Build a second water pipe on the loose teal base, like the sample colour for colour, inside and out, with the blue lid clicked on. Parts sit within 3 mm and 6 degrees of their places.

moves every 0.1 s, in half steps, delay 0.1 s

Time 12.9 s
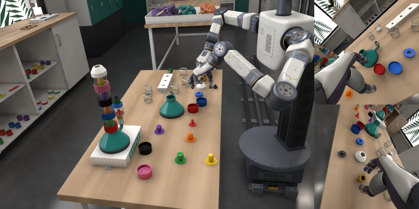C529 R562673645500600500432500427044t515517624i524576625m506576625r490541566l479539560e606608739 L542652551500600500594499467072t515497624i523410625m506410625r490460567l478461560e616639488

L477538511502540501500
L476538512500540500500
L476536512500540500500
L476536512499538502500
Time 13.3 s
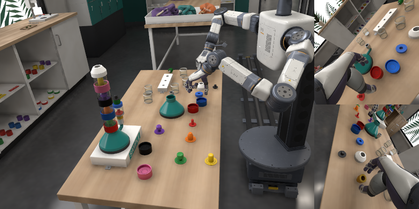C529 R562673645500600500432500427044t515517624i524576625m506576625r490541566l479539560e606608739 L537660554501600500581499442072t515497624i523410625m506410625r490460567l478461560e614642491

L477538511501538503500
L481542506502538501500
L486548506500538500500
L491550504500530500500
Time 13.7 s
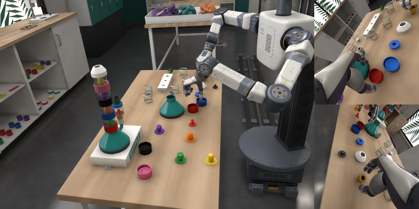C529 R562673645500600500432500427044t515517624i524576625m506576625r490541566l479539560e606608739 L533668556500600500563500422072t515497624i523410625m506410625r490460567l478461560e612644494

L496546503500518500500
L500530500500508500500
hold
hold
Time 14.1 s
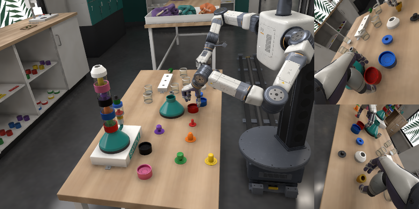C529 R562673645500600500432500427044t515517624i524576625m506576625r490541566l479539560e606608739 L532675556500600500553500415072t515497624i523410625m506410625r490460567l478461560e611647496

hold
R498502499t500503500i500499500m500499500r500500499 L501500498t500497500i500502500m500502500r500500499l501500499
R496506498t500508499i500497499m500497499r500500497l500500498 L500504496t500493500i500504500m500504500r500500497l501500498
R496508498t500502500i500499500m500499500r500499500l500500499 L497508496t500498500i500501500m500501500r500500499l500500499
R498510499t500505500i500497500m500497500r500500499l500500499 L499512497t500494500i500504500m500504500r500500499l500500499
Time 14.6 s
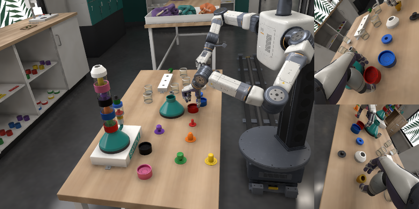C529 R561674645500600500432500427038t515522624i524574625m506575625r490540565l479539559e606608739 L532676556500600500553500415065t515492625i523413625m506412625r490460565l479461559e612647496

R499510497t500500501i500501500m500500501r500500501l500500501 L500512500t500501500i500501500m500501500r500500501l500500501
R501512498t500505499i500498500m500497500r500500499l501500500 L500512500t500501500m500501500r500500501
R500510500t500499500i500498500r500500501l500500501 L500512500t500501500i500501500m500501500
R499510502t500503499i500498500 L500514500i500501500
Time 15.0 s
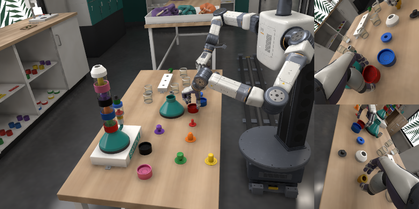C529 R562676644500600500432500427033t515525624i524572625m506572625r490540565l479539559e605609739 L532678556500600500553500415063t515492625i523414625m506414625r490460566l479461559e612648496

R500510500t500499500i500498500m500498500 L500512500
R500512500t500502500i500500501m500499500 L500512500t500497500i500502500m500502500
R500512500t500506499i500498500m500497499r500500498l500500498 L500512500t500493500i500504500m500504500r500500498l500500499
R500510500t500501500i500499500m500499500r499500500l501500500 L500510500t500497500i500502500m500502500r499500500l501500500
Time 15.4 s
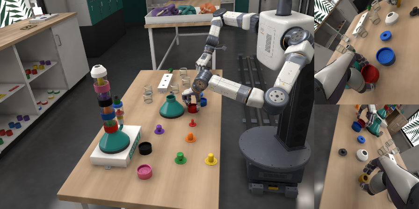C529 R561678644500600500432500427029t515526624i524571626m506570625r490540565l478539559e605610738 L532681556500600500553500415058t515489625i523417625m506416625r490460565l479461559e613649496

Rt500497501r500500501 L500506500t500501500i500499500m501500500r500500501l500500501
Rl500500501 Lt500503500m500499500l500500501
hold
Rt500505500i500495500m500496500 Lt500496500i500505500m500505500
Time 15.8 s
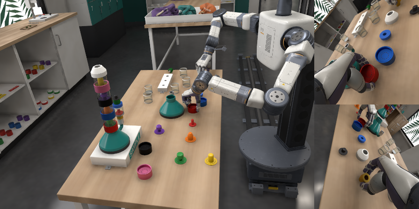C529 R561679644500600500432500427031t515524625i524570625m506570625r490540566l479539559e604610738 L532682556500600500553500415059t515490625i523416625m506416625r490460566l479461560e613649496

Rt500506500
Rt500506500i500495500m500495500 Lt500495500i500505500m500505500
Rt500500499i500495500m500501500 Lt500498500i500501500m500501500
Rt500504499i500499500m500499500 Lt500493499i500502500m500503499r500500498l500500499
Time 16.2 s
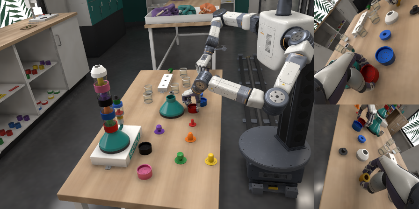C529 R561679644500600500432500427024t515527625i524565626m506567625r490540566l478539560e604610738 L532682556500600500553500415054t515489625i524420625m506419626r490460566l479461560e613649496

Rt500509498i499498499m500497499r500500498l501500499 Lt501489499i500504500m500505499r500500497l501500497
Rt501510498i499498499m500496499r500500497l501500497 Lt501488499i500505500r500500497
Ri499496499 Lt501488499i499507500m500507499r500500497l501499497
Rm500495498r500500497l501500497 Li499507499r500500497
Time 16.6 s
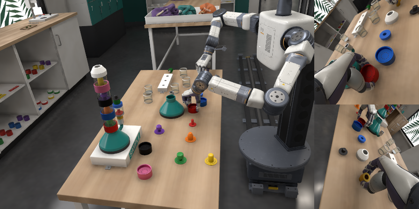C529 R561679644500600500432500427022t515529624i524566625m506567625r490540564l479539557e604610738 L532682556500600500553500415053t515487624i524420626m506420625r490460563l479461557e613649496

Rr500500497 Lr500500497l500500498
Rl500500498 Lt500487499i500506499r500500497l500500498
Rt500508498m500496499r500500497l500500498
Lr500499497l500499498
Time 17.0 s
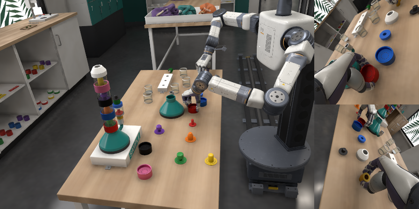C529 R561679644500600500432500427022t516529624i523566626m506566625r491540560l479539554e604610738 L532682556500600500553500415052t515488625i524420625m506420626r490460559l479460554e613649496

Ri500495499r500500497l500501498 L500498500
L500480500
L497456501t501487499r499499499l500499498
Rr499501499l500501499 L491428500499496502500
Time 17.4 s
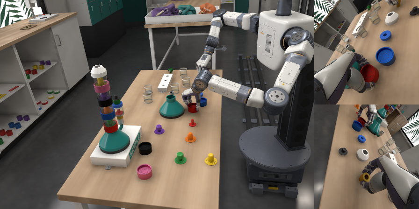C529 R561679644500600500432500427022t515529624i524565626m506566625r491540558l479540553e604610738 L532678556500600500553500415052t515488625i524420625m506420626r490459557l478459552e612648496

L481408502500492500500
L465400503500490500500r500499499
Rr500501499l500501499 L447402503500490500500
L426418501500490500500
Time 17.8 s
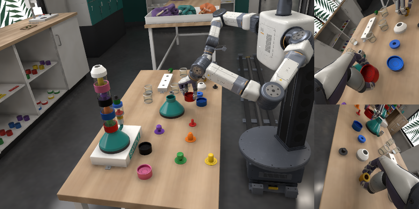C529 R562679644500600500432500427022t515529624i524565626m506567625r490541557l478541552e604610738 L525659556500600500559500419052t515487625i524420625m506420626r490458556l478458551e604640498

L410438502500490500500
Rr500502499 L403468501500492500500
L411494500500494500500
L439520501
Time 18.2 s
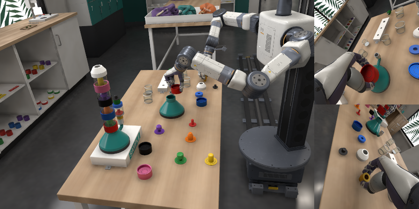C529 R561679644500600500432500427022t515529624i524565626m506566625r490543556l478542551e604610738 L508651556501600501563500422052t515487625i524420625m506420626r490458556l478458551e592631510

L469534500499498502500
R500500500 L492530498
hold
hold
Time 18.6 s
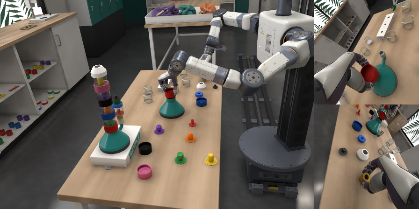C529 R561679644500600500432500427022t515529624i524565626m506566625r490543556l478542551e604610738 L504656556500600500564500423052t515487625i524420625m506420626r490458556l478458551e591632512

L500500500t502487499r500499500
hold
L498502499
L498504499
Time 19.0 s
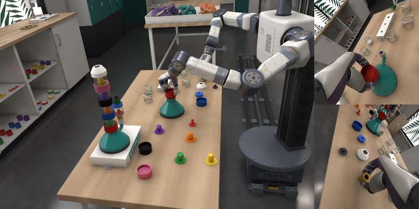C529 R561679644500600500432500427022t515529624i524565626m506566625r490543556l478542551e604610738 L504656556500600500564500423052t516487625i524420625m506420626r490457556l478458551e591632512

L497506501
L499510502e502498496
L499512502
L500512500
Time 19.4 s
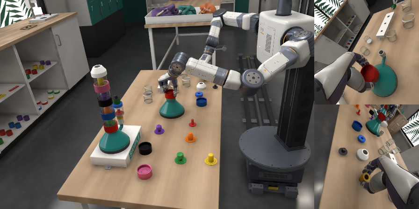C529 R561679644500600500432500427022t515529624i524565626m506566625r490543556l478542551e604610738 L503658556500600500564500423052t516487625i524420625m506420626r490457556l478458551e591632512

L500512500
L500512500
L500512500
L500510500t500493499i499503499m500503499
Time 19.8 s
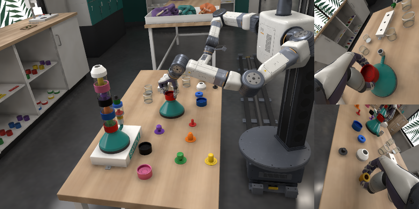C529 R561679644500600500432500427022t515529624i524565626m506566625r490543556l478542551e604610738 L503661556500600500564500423052t516487625i524420625m506420626r490457556l478458551e591633512

L500506500t500499500i500501500m500501500
Lt500502500i500498500m500498500
Lt500504500i500496500m500496500
Lt500504500i500496500m500496500
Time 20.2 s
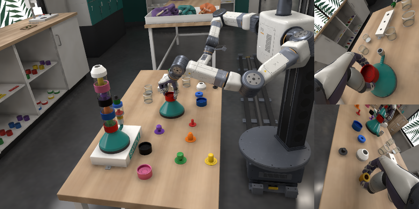C529 R561679644500600500432500427022t515529624i524565626m506566625r490543556l478542551e604610738 L503661556500600500564500423057t516490625i524418625m507418626r490457556l478458551e591634512

Li500497500m500496500
Lt500501500m500498500r500502504l500501501
Lr500501504l500502505
Lr500502507l500501504
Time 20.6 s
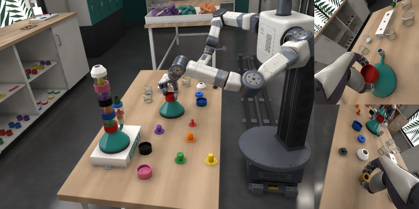C529 R561679644500600500432500427022t515529624i524565626m506566625r490543556l478542551e604610738 L503661556500600500564500423063t516492625i524415625m507414626r490459559l478460553e591634512

Lt499499500l500501503
Lr500501505l501502503
Lr500500502l501501503
Lr500500502
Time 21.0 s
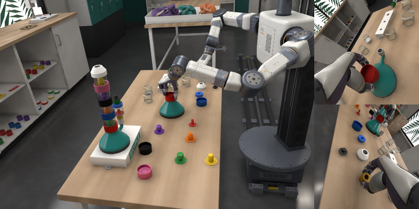C529 R561679644500600500432500427022t515529624i524565626m506566625r490543556l478542551e604610738 L503661556500600500564500423062t515492625i524415625m507414626r490460565l479462558e591634512

R500498500 L500498500l500500501
R498482499 L501480498l500500501
R494464495 L502460496t500496500i500505500m500505500l500500501
R477448475 L502452479500494500500t500490500i500506500m500510500
R457444452500502500500 L503460454500488500500t500496500m500505500
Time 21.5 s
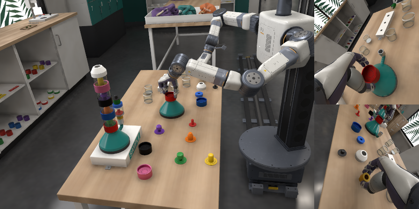C529 R561675644500600500432500427022t515529624i524565626m506566625r490543556l478542551e603608737 L503656556500600500564500423057t515490625i524418625m507417626r490460566l478461559e591631511

R439446434 L504474421500478500500t500496500i500505500m500505500
R432452426500504500500e421470435 L506486400500470500500t500497500i500504500
R431460423500504500500 L507496392500464500500i500501500m500503499r500500499
R430464420500504500500 L509500393500462500500i500501500m500501500r499500500e539496450
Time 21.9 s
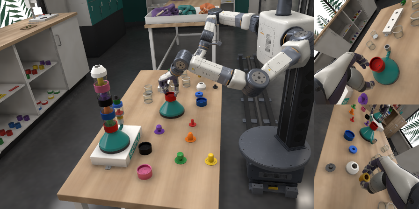C529 R549665631500600500430500428022t515529624i524565626m506566625r490543556l478542551e588603725 L504652540500600500576500435045t515483625i524424625m507424626r490460566l478461559e596630503

R429468419500504500500 L507506396500462500500t500497499i500502500m500502499r500500499
R427472418500506500500t502509498i498495498m500495498 L506510398500462500500t500499500i500501500m499500500r500500501
R427478418499506502500t502510498i498494498m500494498 L506514400500462500500m499500500
R428480417499506502500t502511497 L506512400500462500500m500499500
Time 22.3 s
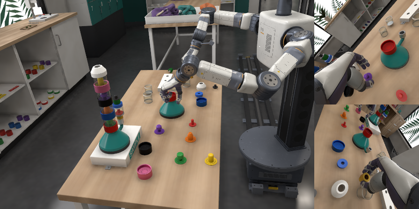C529 R534658615501600500428501431022t516529624i523565625m506566625r490543556l478542551e574600708 L505653519500600501590500457041t515481624i524425625m506425625r490460566l478461559e604630494

R428484417499506502500t501511497 L506516403498462499500
R428486417499506502500t500512497 L506516404498462499500r500500499
R428490417499506502500 L506520403500462500500
R430496418501506503500 L505522402500462500500
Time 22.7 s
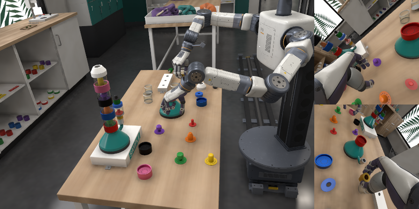C529 R519655598501600500425500434022t516529624i523565625m506566625r490543556l478542551e566599689 L506656499500600500598500482042t515481625i524424625m506424625r490460566l478461559e609630490

R435504425501506503500 L506524400500462500500
R446512435499504502500 L506526400497462501500
R464522460 L506532398497462501500e510494489
R482530482 L504534399500464500500
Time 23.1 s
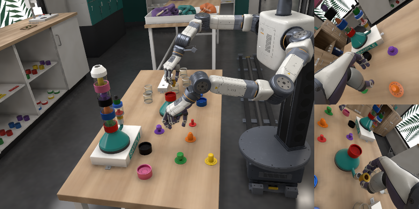C529 R507656583501600500423500436022t516529624i523565625m506566625r490543556l478542551e562602673 L507661479500600500600500509042t515481625i524424625m506424625r490460566l478461559e611630488

R494524499 L503538405500470500500
Rt499511497 L503542419498476499500
R500502500 L501544449497486501500
L501540476
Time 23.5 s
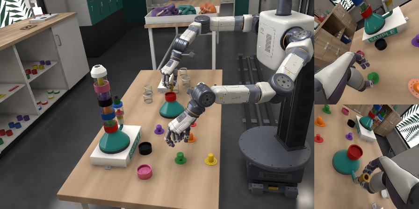C529 R506660583500600500423500436022t516529624i523565625m506566625r490543556l478542551e562603672 L508669461501600500596499528042t515481625i524424625m506424625r490460566l478461559e610629489

R500500500 L501526494
L500510500500500500500
hold
hold
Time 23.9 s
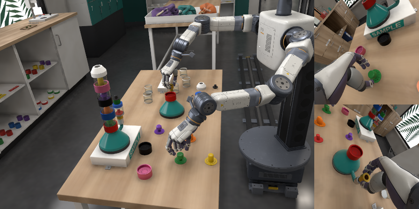C529 R506660583500600500423500436022t515529624i523565625m506566625r490543556l478542551e562604672 L508673459500600500596500529042t515481625i524424625m506424625r490460566l478461559e610631489

L500500500
R500502500 L500502500t500497499i500501500m500501500
R500504500 L500506500t501492499i499503500m500503500r500500498l501499499
R500508500501500503500 L500508500t500498500i500501500m500500501r500500501l501500500
R501510498 L500510500t500496500i500502500m500502500r500500499
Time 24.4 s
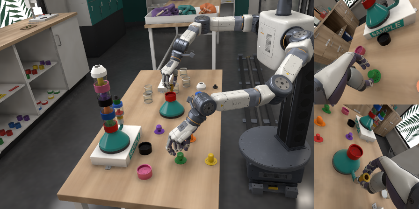C529 R506661583499600500423499436022t515529624i523565625m506566625r490543556l478542551e562604672 L508674459500600500596500529035t515476624i523426625m506426625r490460565l479461559e610631490

R501512498 L500512500t500501500i500501500m500501500r500500501l500500501
R500512500 L500512500t500496499i500503500m500503499r500500499l500500499
R500512500 L500512500t500501500i500500501m500501500r500500501l500500501
R500512500 L500512500t500496500i500502500m500502500r500500499l500500499
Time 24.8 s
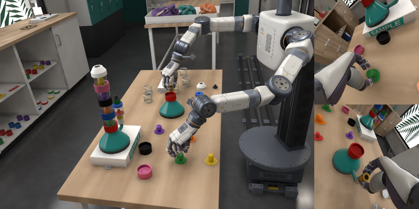C529 R506663582499600500423499436022t515529624i523565625m506566625r490543556l478542551e562605672 L508677459500600500596500529032t515475624i524428626m506428625r490460565l479461559e610632490

R500512500 L500512500t500503501i500501500m500500501r500500501l500500501
R500512500 L500510500t500497500i500504499m500502500r500499500l500499500
R500512500 L500510500t500501500i500501500m501500500r500500501l500500501
R500508500 Lt500496499i500502499m500502499r500500499l501500500
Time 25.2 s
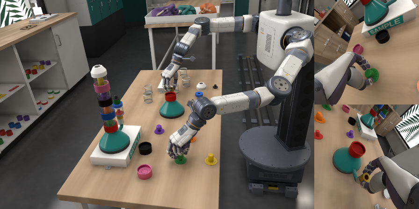C529 R506666582499600500423499436022t515529624i523565625m506566625r490543556l478542551e562606672 L508679459500600500596500529029t515474624i524431625m506429625r490460566l479461559e609633490

Lt500501500i500499500m499500500r500501500
Lt500497500i500501500m500502500r500500499l500500499
Rt500508498i500496499m500496499 Li500503501m500504501r500500501l500500501
Rt500503500i500499500m500499500
Rt500499500i500501500m500501500 Lt499497500i500505500m500505500
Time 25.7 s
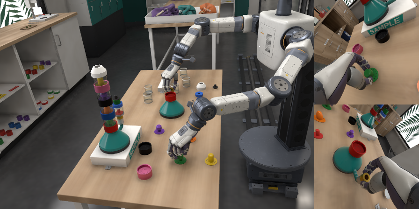C529 R506666582499600500423499436022t515528624i523565625m506566625r490543556l478542551e562606672 L508679459500600500596500529024t516472624i524433626m506432626r490460566l479461560e609633490

Rt500497500i500503500m500503500 Lt499500501i500506500m500506500
Rt500495500i500505500m500505500 Lt500502500i500504499m500501499l500500499
Rt500495500i500505500m500505500r500498504l501498502 Lt501496499i500501499m500502499r500500499
Ri500503500m500502500l500499503 Lt501489497i499502499m500503498r500500497l500500498
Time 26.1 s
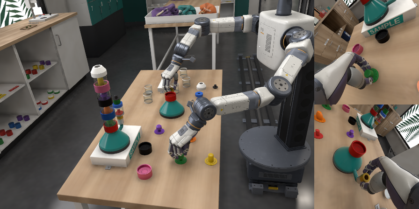C529 R506666582499600500423499436031t515524625i524569625m506570625r490543556l478542551e562606672 L508679459500600500596500529023t515474625i524437625m506435626r490460566l479461560e609633490

Rt500499500r500498507l500498506 Lt501488497m500504498l501500497
Rl500500504 Li499504499m500505498r500500497
Rr500500504l500500502 Lm500506498r500500497l501499497
Rr500500502l500500502 Li500505499r500500497
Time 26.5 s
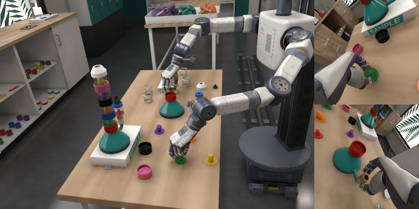C529 R506666582499600500423499436034t515522625i524571625m506571625r490540563l478540557e562606672 L508679459500600500596500529021t516471624i523436625m506435625r490460563l479461557e609633490

Rr500500502 Lr500500497l500500498
Rr500500502 Lr500500497l500500498
Rl501500501 Lt500490498l500500498
R500490500 L501492503r500499497l500499498
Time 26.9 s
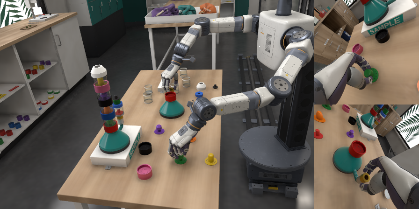C529 R506666582499600500423499436034t515522625i524571625m506571625r490540566l478540558e562606672 L508679459500600500596500529020t516471624i524436626m507435625r490460559l479460553e609633490

R500468500 L501474507t501489497l500499498
R491458509500504500500t500489500i500511500m500511500l500499501 L498458526
R472466524500510500500t500487500i500513500m500513500 L494448560r499499499l500499499
R448480545500520500500 L494450589
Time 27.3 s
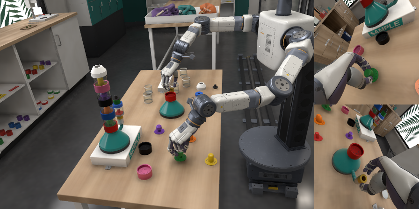C529 R504660583499600500422499437045t515517625i524577625m506577626r490541566l479539559e562603672 L508674463500600500596500529020t516471624i524436626m507435625r491459557l479459552e611632489

R429494561498528499500 L494454602e505496494
R423502569498534499500 L493456606i499505498r500498499
R422508570501538498500 L493458606
R421508572501538498500 L493460608
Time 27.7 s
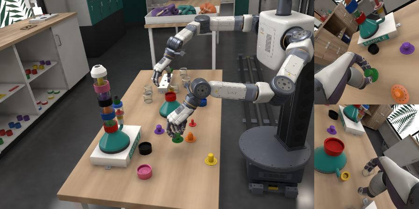C529 R491659596499600500411499454060t515509625i524584625m506584625r490541566l479539560e562604673 L507664483500600500596500529020t516471624i524436625m507435625r490458556l478458551e611632489

R419512571500538500500 L492462610
R424516567499534502500 L493464608
R435522559502528501500 L493464611
R453528544502518501500 L494466609
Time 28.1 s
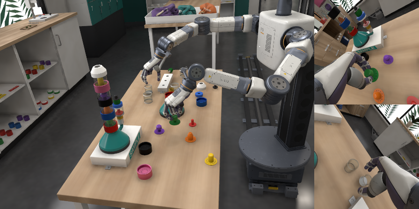C529 R475662610500600499403500478060t515509625i524584625m506584625r490541566l479539560e562607669 L506657505500600500596500529020t516471624i524436625m507435625r490457556l478458551e606632493

R476534521 L494468609e461488534
R492530507 L494470609
R498516499500500500500 L495470612
R501504498 L496472614
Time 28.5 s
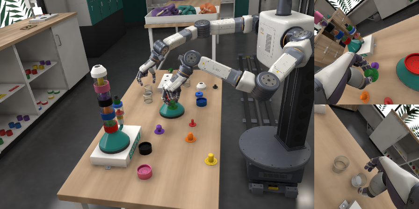C529 R471668614500600500401500483060t515509625i524584625m506584625r490541566l479539560e562610667 L505650527500600500596500529020t516471624i524436625m507435625r490457556l478458551e598630501

L495476612
R500500500 L496482606
L496492597
L498506571
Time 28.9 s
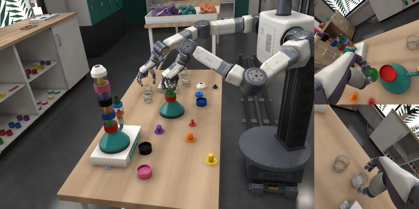C529 R471668614500600500401500483060t515509625i524584625m506584625r490541566l479539560e562610667 L504646549500600500596500529020t516471624i524436625m507435625r490457556l478458551e590629512

L499524538e492504516
L501528512e502508501
hold
hold
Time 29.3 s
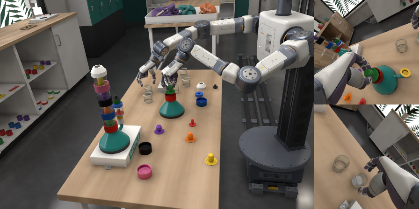C529 R471668614500600500401500483060t515509625i524584625m506584625r490541566l479539560e562610667 L504649557500600500596500529020t516471624i524436625m507435625r490457556l478458551e589630515

hold
hold
Rt500502500i500499500m500499500
R502504501t500501500 L498504499
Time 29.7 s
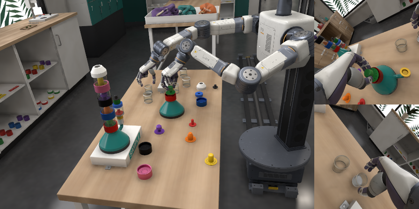C529 R471668614500600500401500483059t515510625i524584625m506584625r490541566l479539560e562610667 L504650557500600500596500529020t516471624i524436625m507435625r490457556l478458551e589630515

R501508503 L498506499
R501510503t500505499i500497500m500497499r500500499l500500499 L498508499
R500512500t500502500i500498500m500498500r500499500l501500500 L498508499
R500512500t500504500i500498500m500498500r500500499 L501508498
